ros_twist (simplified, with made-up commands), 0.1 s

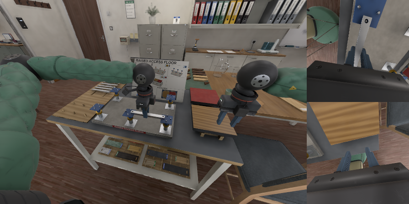R 499 -221 123, 0 0 -100, -3 -100 0, 42. L 511 134 92, 1 0 -100, 100 -3 1, 17. Base. Camera 145 17 453, 78 17 -60, 21 -98 0

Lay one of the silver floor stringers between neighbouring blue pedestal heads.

right_twist: {linear: {x: 0.000, y: 0.000, z: 0.000}, angular: {x: 0.00, y: 0.00, z: 0.00}}
right_gripper: {position: 0.042}
left_twist: {linear: {x: 0.000, y: 0.000, z: 0.000}, angular: {x: 0.00, y: 0.00, z: 0.00}}
left_gripper: {position: 0.027}
cmd_vel: {linear: {x: 0.000, y: 0.000}, angular: {z: 0.00}}
